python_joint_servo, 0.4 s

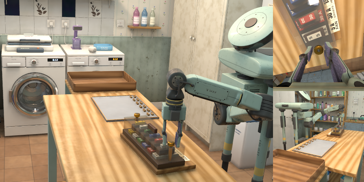R joints -85 113 73 94 65 105 89, 627 260 124, -1 0 -100, -97 25 1, 35. Torso joints 602. Base. Camera 1184 1472 708, -30 -91 -28, -95 30 6
arm.servo_j([-1.484, 1.967, 1.270, 1.649, 1.140, 1.824, 1.546])
arm.gripper.move(0.035)
torso.move(0.602)
base.move(0.000, 0.000, 0.000)

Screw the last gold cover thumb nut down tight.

arm.servo_j([-1.487, 1.973, 1.276, 1.647, 1.129, 1.816, 0.678])
